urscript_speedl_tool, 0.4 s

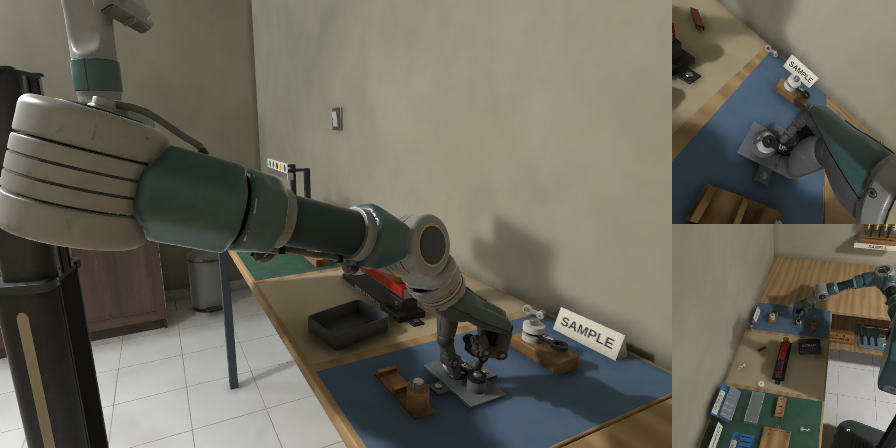R 176 330 506, 2 100 1, 93 -2 37, 9, tips 14 29 124, 15 64 125, 6 42 71, -10 41 64, -22 40 57. Camera 358, 0 24 97, 100 1 0

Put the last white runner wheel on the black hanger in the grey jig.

speedl(in_tool([0.000, 0.001, -0.022, 0.00, 0.00, 0.00]), a=5)
rq_move(231)
set_thumb([0.000, 0.000, 0.000])
set_index([0.000, 0.000, 0.000])
set_middle([0.000, 0.001, 0.004])
set_ring([0.000, -0.002, 0.003])
set_little([0.002, 0.000, 0.003])
